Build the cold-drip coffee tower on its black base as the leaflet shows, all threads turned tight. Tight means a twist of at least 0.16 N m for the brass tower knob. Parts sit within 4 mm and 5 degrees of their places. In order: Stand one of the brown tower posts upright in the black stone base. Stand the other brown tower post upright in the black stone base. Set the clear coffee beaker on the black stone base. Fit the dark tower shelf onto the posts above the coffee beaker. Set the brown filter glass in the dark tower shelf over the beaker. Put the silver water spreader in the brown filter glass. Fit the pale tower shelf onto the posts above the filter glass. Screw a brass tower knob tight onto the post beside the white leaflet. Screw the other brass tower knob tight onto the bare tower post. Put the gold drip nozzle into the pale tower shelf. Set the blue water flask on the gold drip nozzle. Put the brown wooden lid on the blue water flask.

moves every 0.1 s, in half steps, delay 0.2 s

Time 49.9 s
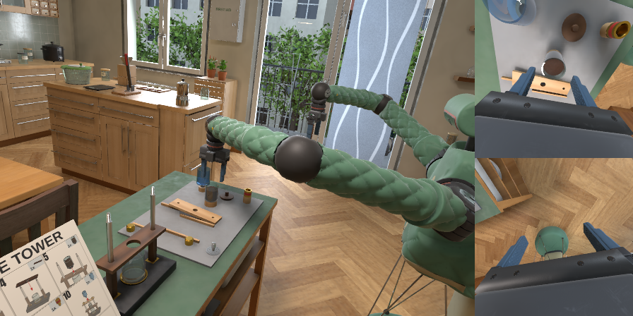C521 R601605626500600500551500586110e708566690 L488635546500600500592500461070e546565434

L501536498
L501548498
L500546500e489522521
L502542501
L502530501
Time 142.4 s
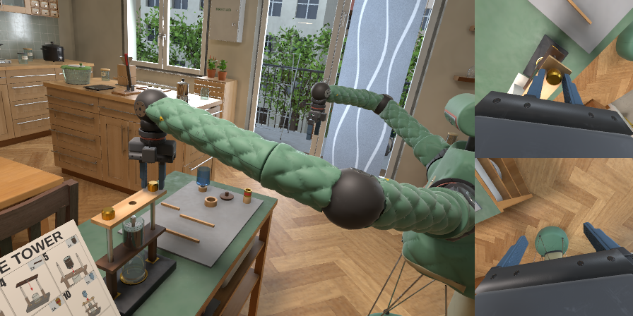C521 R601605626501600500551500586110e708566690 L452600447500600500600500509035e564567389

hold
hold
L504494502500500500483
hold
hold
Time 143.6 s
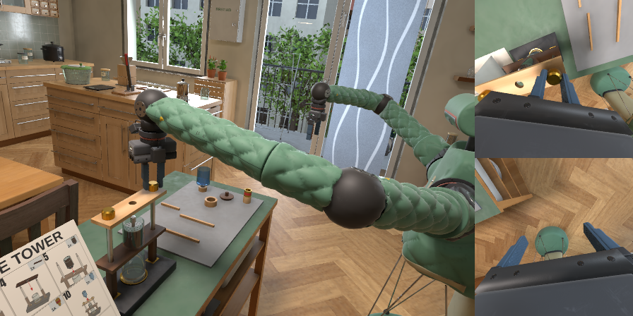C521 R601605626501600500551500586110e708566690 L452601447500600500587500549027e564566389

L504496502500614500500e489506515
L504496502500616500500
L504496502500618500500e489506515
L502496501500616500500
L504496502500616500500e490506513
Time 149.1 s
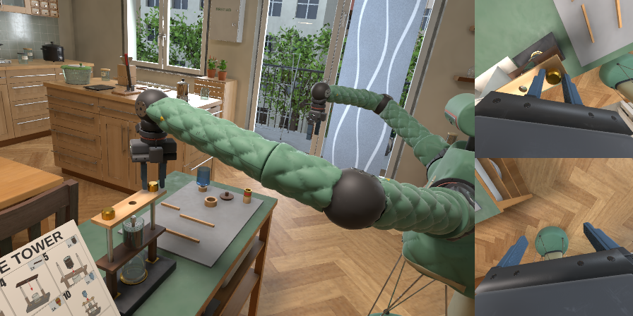C521 R601604626500600500551500586110e708566690 L453601446500600500588500548034e564566389

L504496500500500500483
hold
L502494501
hold
hold
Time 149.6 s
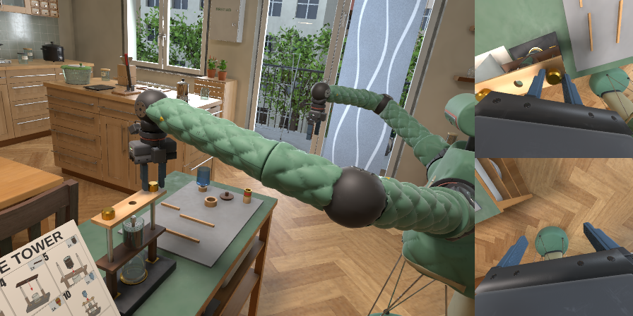C521 R601605626501600500551500586110e708566690 L453601446501600500581500558034e564566389

hold
hold
hold
L504496502499548502500
L504496502500594500500e489506515
L504496502500614500500
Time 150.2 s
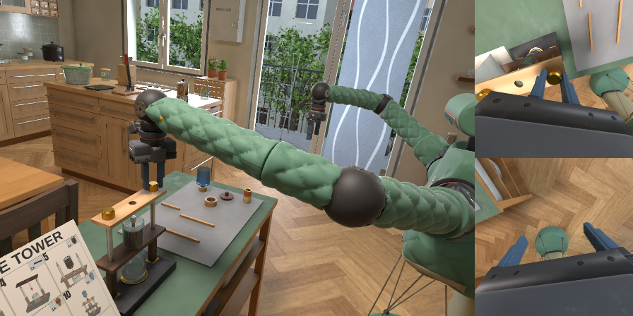C521 R601605626501600500551500586110e708566690 L452601447501600500581500558027e564566389

L504496502502616501500e490506513
L504496500502616501500
L504496500500614500500e487506514
L504496502500616500500
L504496502500616500500e487506514
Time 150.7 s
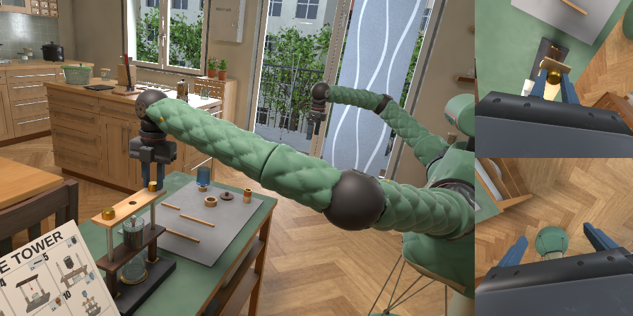C521 R601605626500600500551500586110e708566690 L453601447500600500595500467027e564568388

L504496502500618500500
L504496502500616500500e489504515
L502496501500616500500
L502496501500616500500e488504517
L504496502500618500500
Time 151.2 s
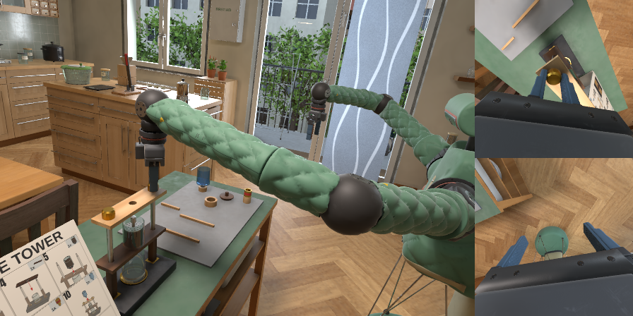C521 R601605626501600500551500586110e708566690 L453601446500600499519499402027e563569388

L504496502500616500500e490506513
L504496502501616498500
L504496502501616498500e488502517
L504496502500614500500
L504496502500614500500
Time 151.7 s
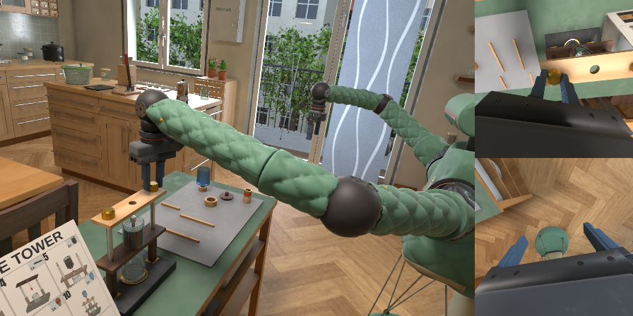C521 R601604626500600500551500586110e708566690 L452601446500600499424500435027e563571388

L504496502500618500500e489506515
L504496502500616500500
L504496502500614500500e489502515
L504496502500614500500
L504496502500616500500e490506513
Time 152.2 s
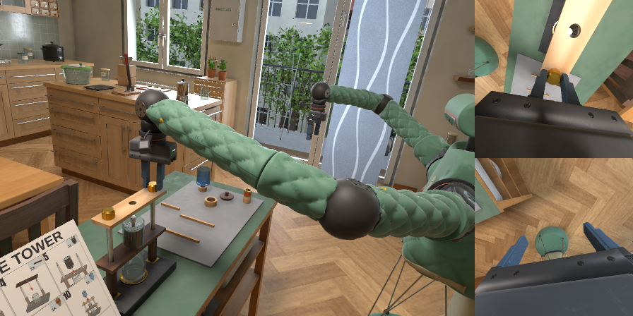C521 R601605626501600500551500586110e708566690 L452601446500600499406500533027e562572388

L504496502501618498500
L504496502501616498500e488504517
L504496502500610500510
L504496502500570500507
L504496502500528500500
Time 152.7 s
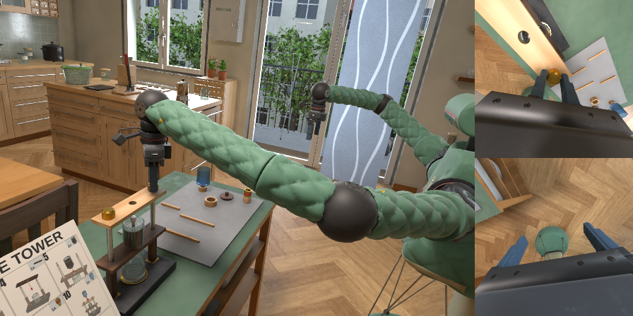C521 R601605626501600500551500586110e708566690 L452601446500600500480500598027e562573388

hold
L504496500502492501500
L503496499500454500500e494494515
L503496499500414500500
L504494502500392500500e494494515
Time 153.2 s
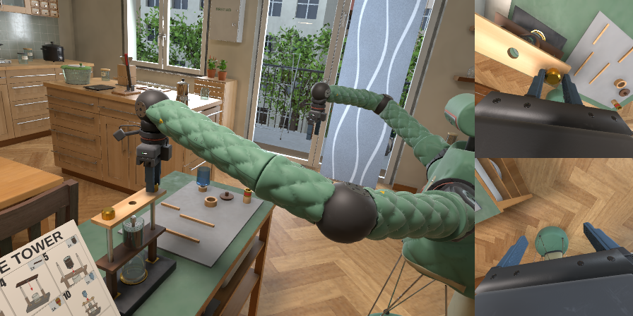C521 R601605626501600500551500586110e708566690 L453601447500600500510500600034e562574388

L504496502500390500500
L504496502499392502500e491492516
L504496502499388502500
L504494500500388500500e494492515
L503496499500388500500
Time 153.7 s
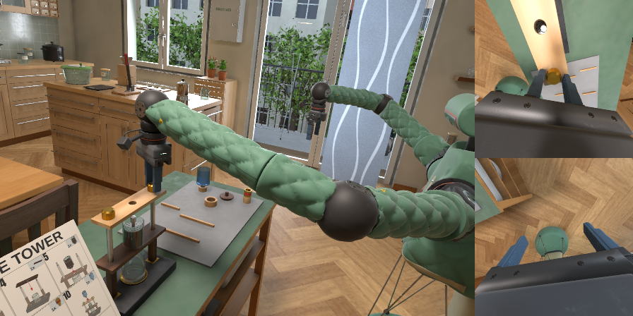C521 R601605626501600500551500586110e708566690 L452601447500600500429500571034e562573388

L502496501500388500500
L504496502500388500500e491496516
L504496500500390500500
L504494500500388500500e494492515
L504496502500390500500
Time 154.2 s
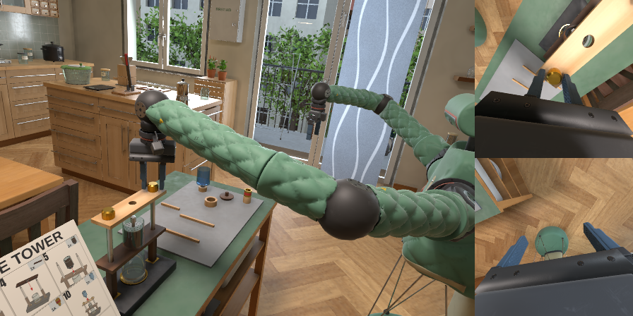C521 R601605626501600500551500586110e708566690 L452601447500600500402500479034e562572388

L502494501500388500500e492492518
L504496502500390500500
L504494502499390502500e491494516
L504496502499390502500
L502496501500390500500e493492517
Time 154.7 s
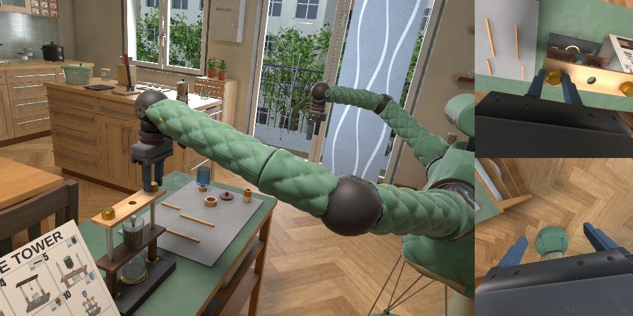C521 R601605626501600500551500586110e708566690 L453601447500600500466500406034e563570388

L503496499500388500500
L504494502500390500500e493492517
L504496500500390500500
L504494500499390502500e494494515
L504496500499390502500
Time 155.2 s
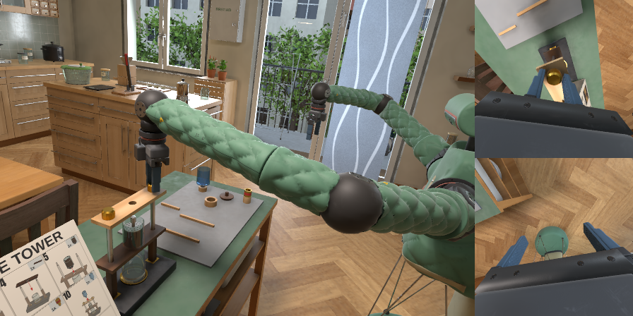C521 R601605626501600500551500586110e708566690 L452601447500600500561499421034e563569388

L504496502500390500500e493492517
L502496501502388501500
L502494501499388502500e493490517
L504496500499388502500
L504494502500398500500e492492518
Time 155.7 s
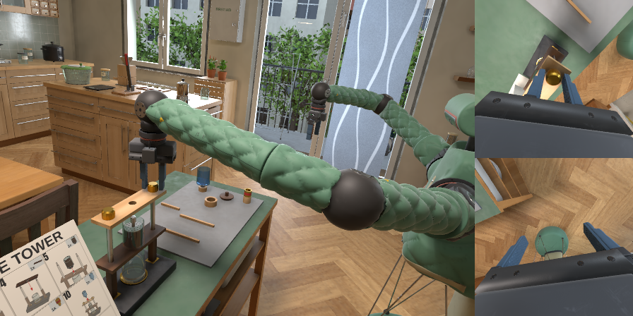C521 R601604626500600500551500586110e708566690 L452601447500600500600500507034e564567389

L503496499500434500500
L502496501500474500500
L504496502
L504496502500500500481
hold
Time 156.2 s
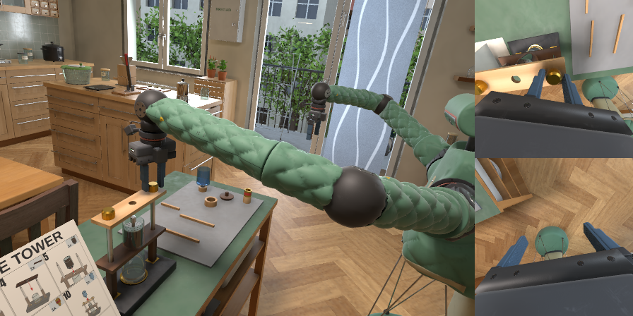C521 R601605626501600500551500586110e708566690 L452601447500600500571500570034e564566389

hold
hold
hold
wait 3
L504496500500546500500
L504496500500592500500e490506513
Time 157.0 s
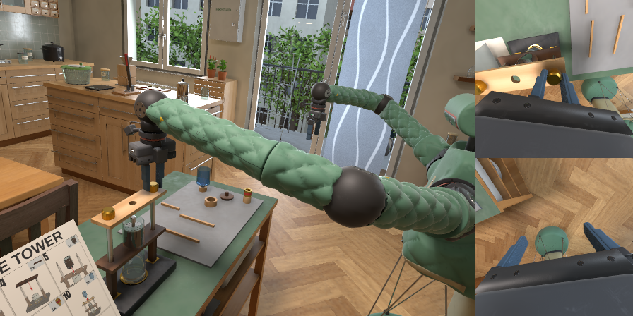C521 R601605626500600500551500586110e708566690 L452601447501600500571500570027e564566389

L504496502500612500500
L504496502500612500500e489506515
L504496502502614501500
L504496502502614501500e491506511
L502496501500614500500
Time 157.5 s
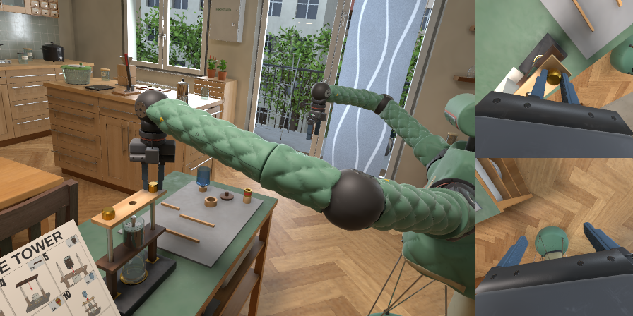C521 R601605626501600500551500586110e708566690 L453601447500600499600500506027e564567389

L504494502500612500500
L504494502500612500500e489504515
L504496502500614500500
L504496502500614500500
L504496502500614500500e490506513
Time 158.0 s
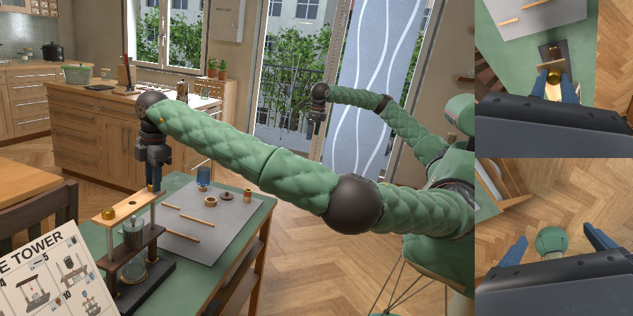C521 R601605626501600500551500586110e708566690 L453601447500600499557499418027e563569388

L504494502500616500500
L504494502501614498500e491502516
L504494502501614498500
L504494502500614500500e489504515
L504494502502614501500
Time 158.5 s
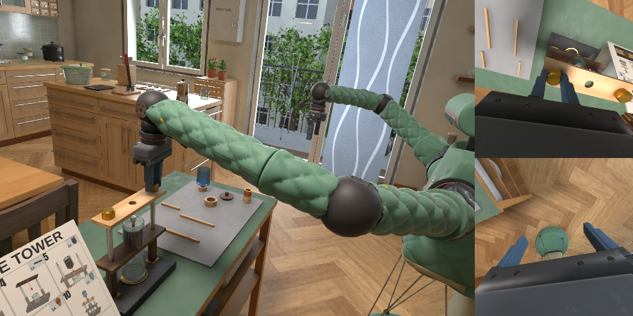C521 R601605626501600500551500586110e708566690 L453601446500600499459499409027e563570388

L504494502501614498500e491502516
L504494502501614498500
L504494502500612500500
L504494502500612500500e489506515
L504494502500616500500
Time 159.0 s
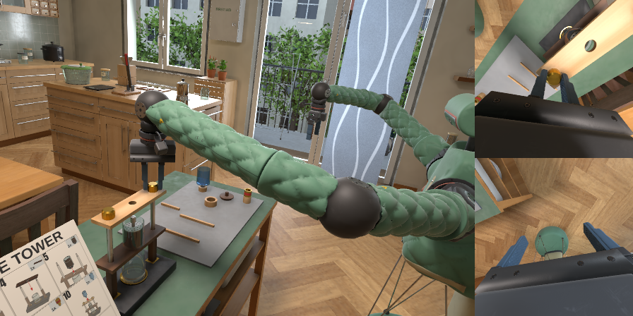C521 R601604626500600500551500586110e708566690 L452601446500600500401500488027e563571388

L504494502500616500500e492502514
L504494502500614500500
L506494502500612500500
L506494502500614500500e489504515
L504494502500616500500
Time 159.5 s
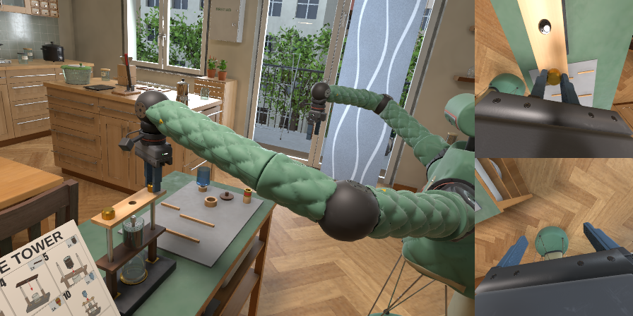C521 R601604626500600500551500586110e708566690 L452601446500600500438500579027e562573388

L502496501500608500500e488500517
L502496501500570500500
L504496502500528500500
hold
hold
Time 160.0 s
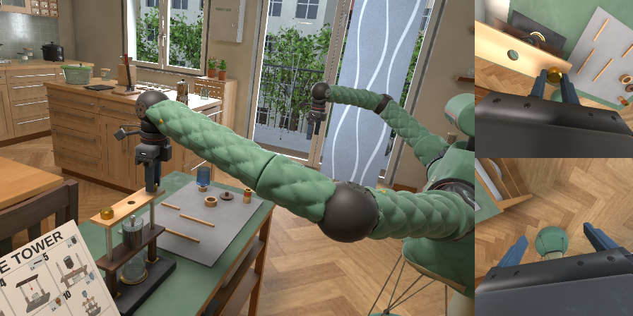C521 R601604626500600500551500586110e708566690 L452601446500600499522501597028e562574388

L504496502500502500514
hold
hold
hold
hold
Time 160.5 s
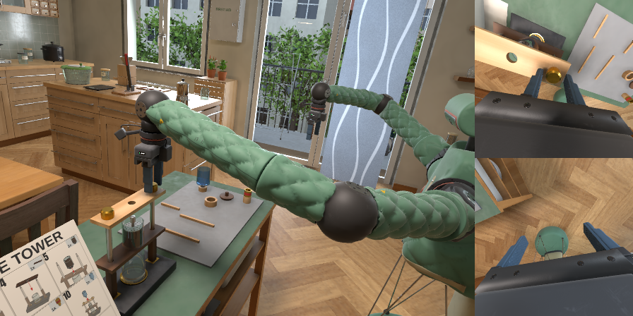C521 R601605626501600500551500586110e708566690 L453601447500600499525501597042e562574388

hold
hold
hold
L503496499
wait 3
L524484499
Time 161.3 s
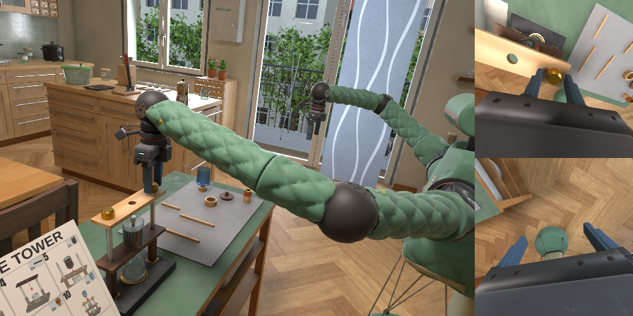C521 R601605626500600500551500586110e708566690 L452601446500600500525500597042e562574388

L549476501
L572480520500498500500
L580492547e512506481
L574510571500498500500e502504494
L565524588501498498506e491502511
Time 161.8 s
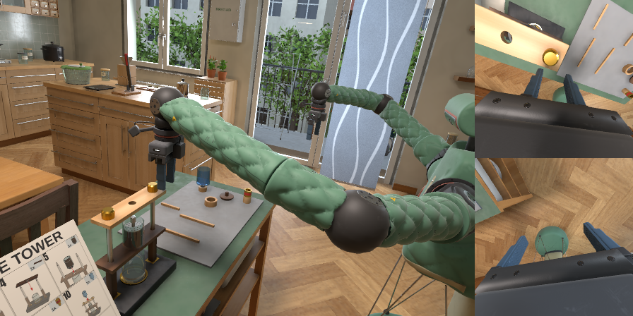C521 R601604626500600500551500586110e708566690 L463599449500600500524501597042e565575382

L556532593501498498500e485502520
L552536592501496498500e483500525
L551534594e479502530
L552532592e477498534
L552534592500498500500e475496537
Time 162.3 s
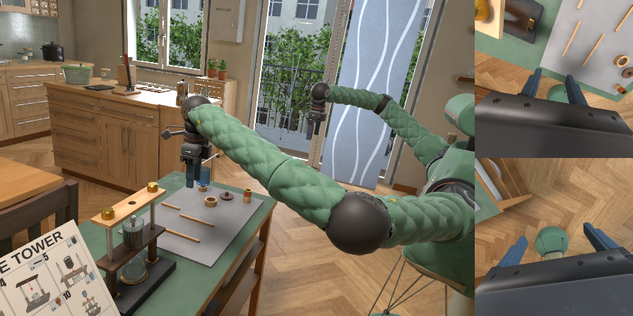C521 R600605626501600500551500586110e708566690 L478607471500600499522501598048e566576382

L552536592500496500500e474496541
L553536594e472496545
L550532591502498501500e472498547
L551534589e472494551
L552536592501498498500e469494557
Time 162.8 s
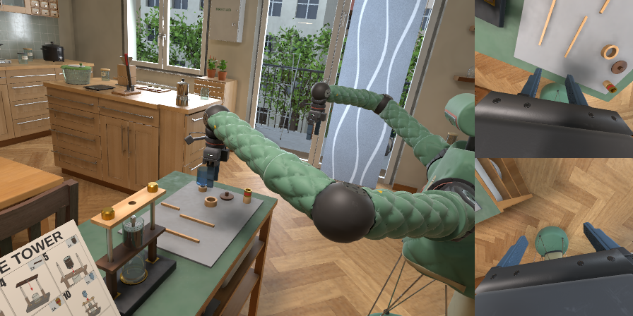C521 R601605626501600500551500586110e708566690 L491616495500600499520501598048e561575389

L550534591501496498500e467498562
L550534591e468496565
L552534592502498501500e469496567
L552534592502498501500e469494572
L550534591500498500500
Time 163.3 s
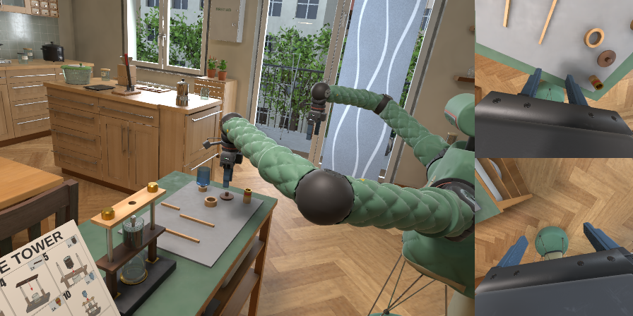C521 R601605626501600500551500586110e708566690 L504627519500600500518500598048e555573401

L552536592500498500500
L550534591500496500500e470504581
L551534589e473500584
L549532584502498501500e476502581
L545530578e479504580
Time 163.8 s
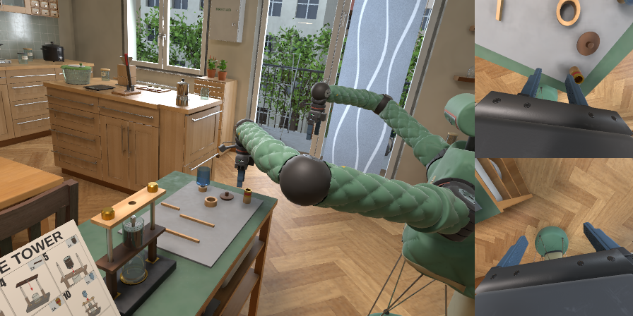C521 R601605626501600500551500586110e708566690 L517636543500600499515501599048e548572418

L532520557
L523512538500498500500
L512506518
hold
hold
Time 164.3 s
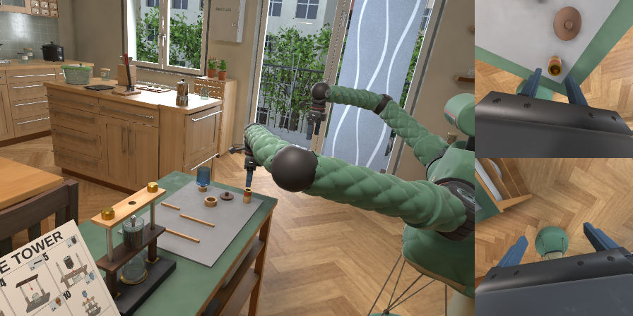C521 R601605626500600500551500586110e708566690 L526643558500600499514501599048e544572434

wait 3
L501498498
hold
hold
L501496498
hold
L501500498
L501514498
L501530498
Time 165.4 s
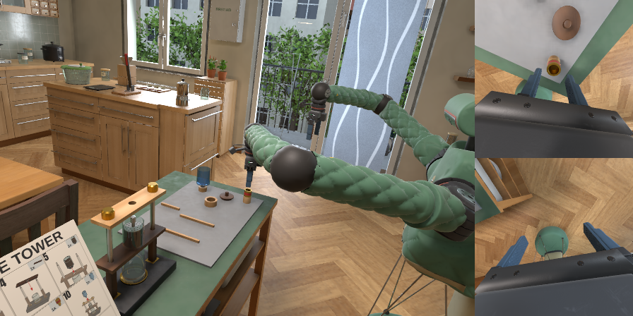C521 R601605626500600500551500586110e708566690 L525643558500600500514500599048e544572434

L501538498
L501542498e493520512
L501534498
L503526499
L503512499
